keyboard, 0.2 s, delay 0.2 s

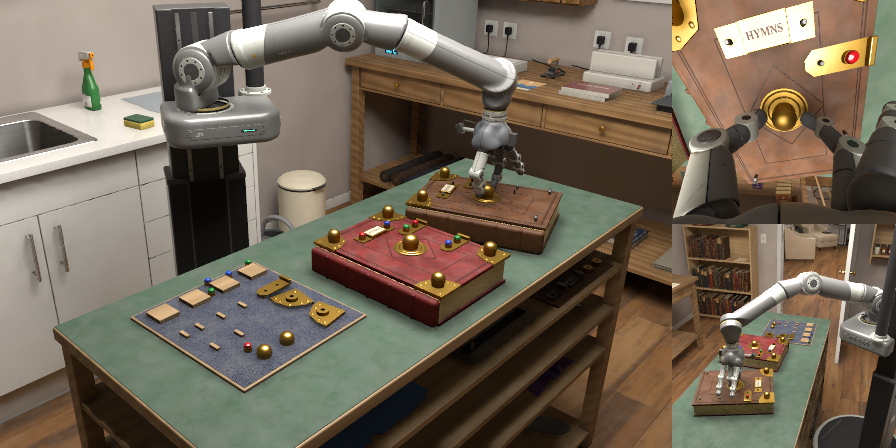R 395 651 1664, -1 100 0, 65 0 76, 45, tips 0 -35 176, 30 124 157, 0 33 178, -30 125 157. Base. Camera 1616, 0 42 91, 100 0 0

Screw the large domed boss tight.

> x18 thumb 0 4 -2 index 0 -2 1 middle 0 -6 -2 ring 0 -3 4
